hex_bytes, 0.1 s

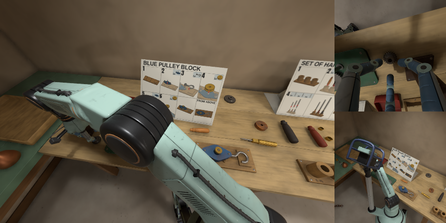R -360 495 259, 1 100 0, -62 0 78, 40, tips 0 -28 147, 24 14 146, -24 14 146. Base. Camera 557, 0 78 63, 100 0 0

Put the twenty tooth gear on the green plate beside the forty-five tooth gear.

801800861800800800B78800800800800800800800800800800800800
